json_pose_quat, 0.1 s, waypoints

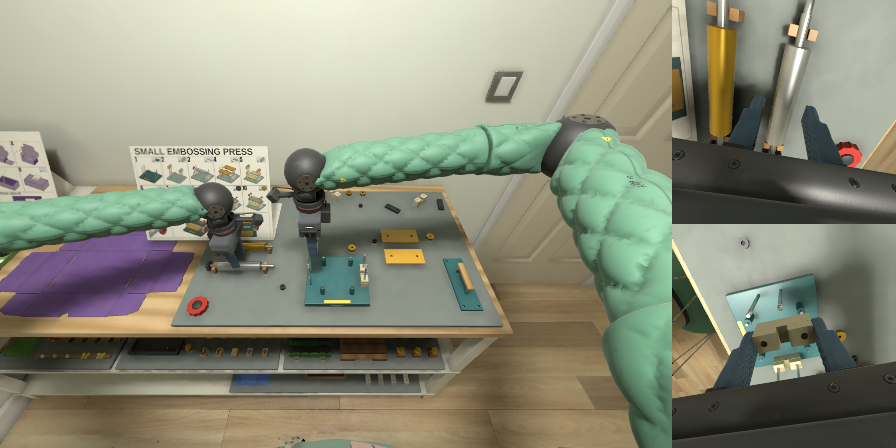R 582 60 170, 1 -1 -100, 100 1 1, 58. L 603 285 72, 0 -1 -100, -100 0 0, 41. Base. Camera 145 4 667, 71 0 -71, 0 -100 0
{"right": {"position": [0.582, 0.060, 0.170], "rotation": [0.005, 0.705, 0.709, 0.000], "gripper": 0.058}, "left": {"position": [0.603, 0.285, 0.072], "rotation": [0.004, 0.706, -0.709, 0.002], "gripper": 0.041}, "base": [0.000, 0.000, 0.000]}

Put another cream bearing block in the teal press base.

{"right": {"position": [0.562, 0.074, 0.164], "rotation": [0.003, 0.706, 0.708, -0.001], "gripper": 0.043}, "left": {"rotation": [0.004, 0.707, -0.707, 0.002]}, "base": [0.000, 0.000, -0.001]}
